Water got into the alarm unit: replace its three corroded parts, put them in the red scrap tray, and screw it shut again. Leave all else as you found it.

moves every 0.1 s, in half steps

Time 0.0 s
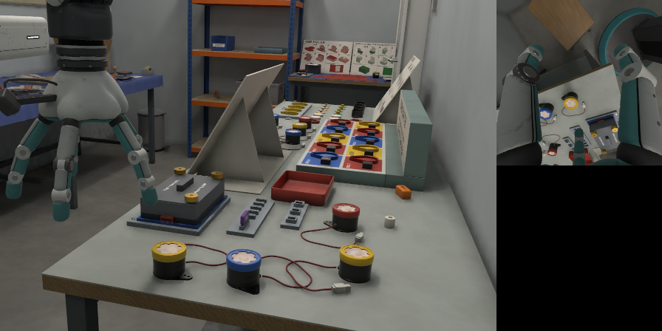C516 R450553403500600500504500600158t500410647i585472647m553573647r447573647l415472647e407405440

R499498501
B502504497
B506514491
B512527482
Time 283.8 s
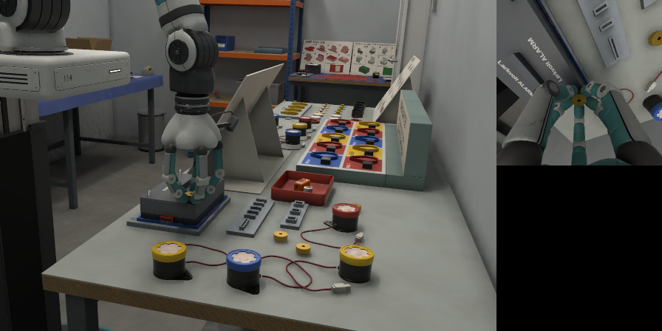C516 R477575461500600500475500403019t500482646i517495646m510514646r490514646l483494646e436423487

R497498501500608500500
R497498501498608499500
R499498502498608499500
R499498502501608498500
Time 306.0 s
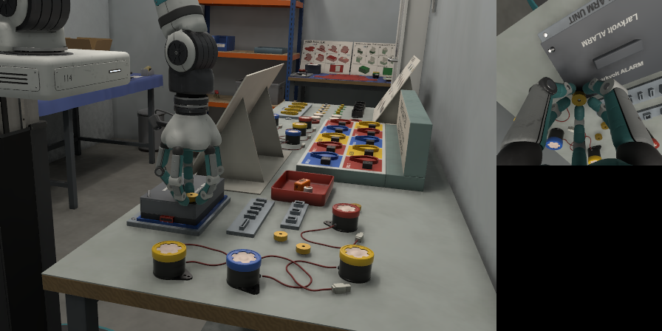C516 R477576462500600500600500502030t500477646i522493646m513519646r487519646l477493647e436423487

R498498499500392500500
R498498499500392500500
R498500499500390500500
R499500502500390500500
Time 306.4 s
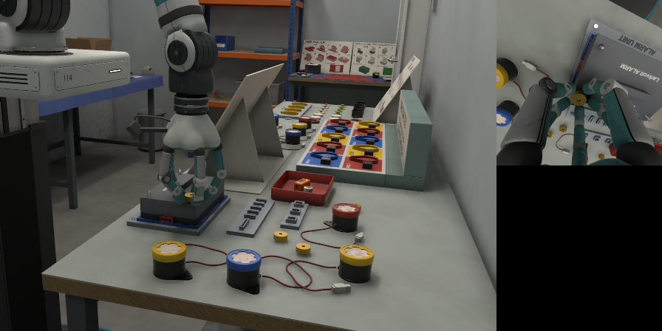C516 R477576462500600500568500573030t500477646i522493646m513519646r487519646l477493647e436423487

R499498502500390500500
R497498501500390500500
R498498499500392500500l501500500
R498498499500392500500t500503500i497501500m498497500r502497500l504501500
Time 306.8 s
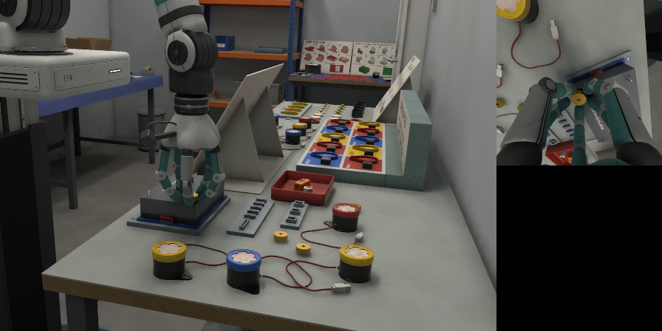C516 R477576462500600500495500600030t500477646i522493646m513519646r487519646l478493647e436423487

R498498499498392499500t500504501i496501501l505502500
R497498501498420499500i496501500m498496500r502497500l505502499
R497498501500466500500t500502500m499498500l502501500
R497500501500524500500t500503498i494502497m497496498r503496498l506502497
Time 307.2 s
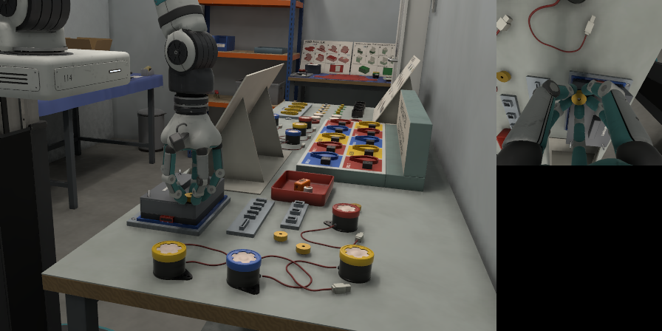C516 R477575462500600500454500589023t500480647i519494647m511515646r489516646l481494647e436423487

R497500501500574500500t500507496i490503494m494492495r506492495l511504494
R497498501500600500500t500509495i487504493m492489493r507489493l514504492
R497498501500608500500t500509495i487505493m492490493r507489493l515504492
R497498501501608498500t500509495
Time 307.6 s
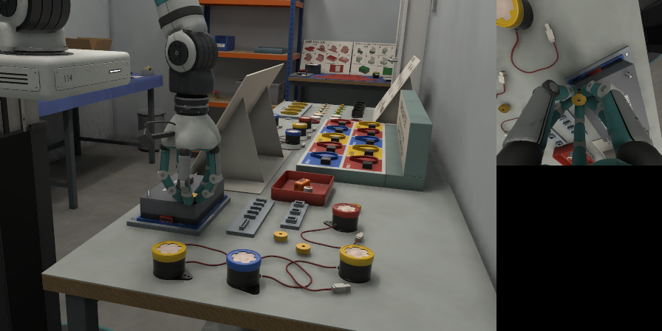C516 R477576462500600499523501597019t500482646i517495646m510514645r490515645l483494646e436423487

R497498501501608498500
R497496501500608500500
R497496501500608500500i488504493r506489493
R497498501500608500500
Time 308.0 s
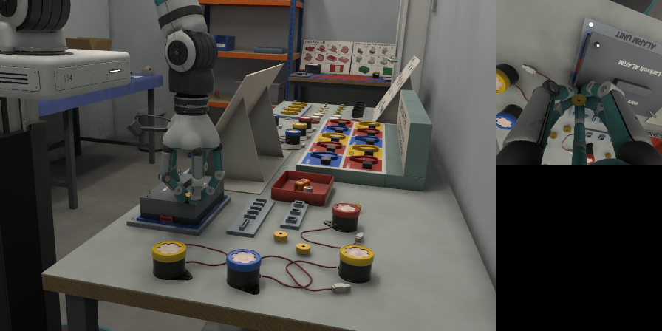C516 R477576462500600499586500552019t500482646i517495646m510514645r490515645l483494646e436423487

R497498501501608498500
R497498501501608498500
R497498501500610500500
R497498501500610500500
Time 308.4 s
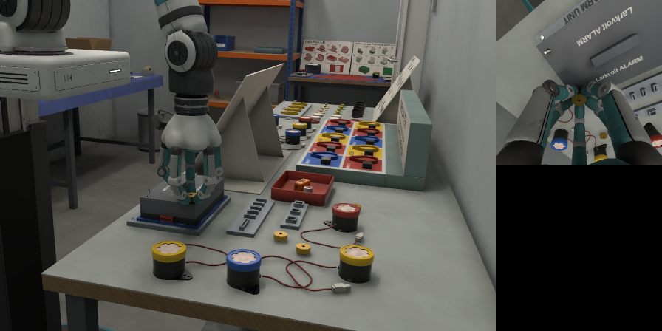C516 R477576462500600499597500474019t500482645i517495646m510514645r490515645l483494646e436423487

R497498501501608498500
R497498501501608498500
R497496501500608500500
R499496502500608500500t500508496i487503493r505488493l514505492
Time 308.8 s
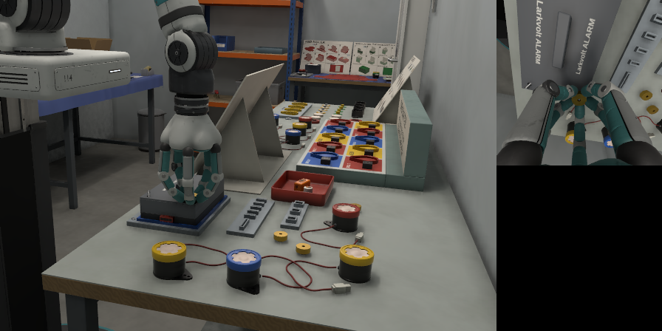C516 R477576462500600499550499413019t500482645i517495646m510514645r490515645l483495646e436423487

R499498502501608498500
R497498501501608498500
R497498501500608500500
R497498501500608500500
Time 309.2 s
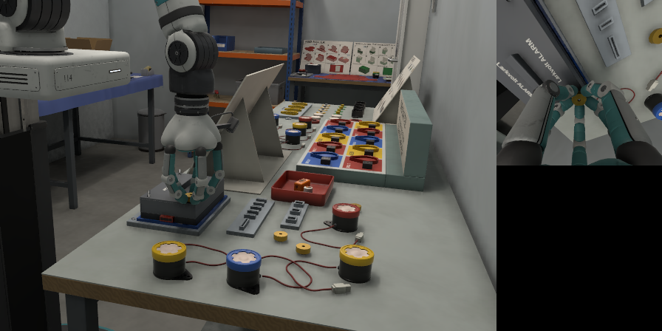C516 R477576462500600499473499404019t500482645i517495646m510514645r490515645l483495646e436423487

R499498502501608498500
R499496502501608498500
R497496501500610500500
R499498502500610500500
